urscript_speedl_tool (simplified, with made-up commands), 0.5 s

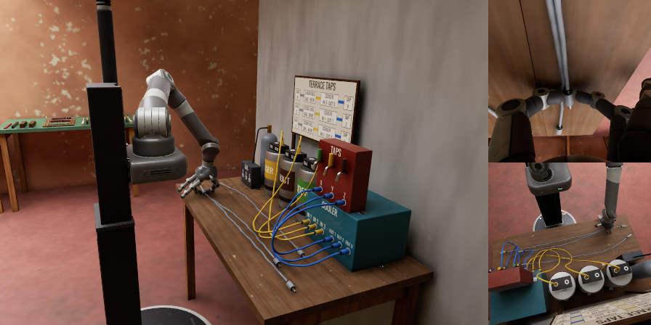R -206 685 1760, -16 97 18, -91 -7 -42, 18, tips 0 -21 157, 30 124 157, 0 20 160, -30 124 157. Base. Camera 696, 0 28 96, 100 -2 0

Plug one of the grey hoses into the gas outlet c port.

speedl(in_tool([0.014, 0.000, 0.003, -0.02, 0.00, -0.07]), a=5)
rq_move(224)
set_thumb([0.000, 0.000, 0.000])
set_index([0.000, 0.000, 0.000])
set_middle([0.000, 0.000, 0.000])
set_ring([0.000, 0.000, 0.000])
set_base([0.000, 0.000, 0.000])
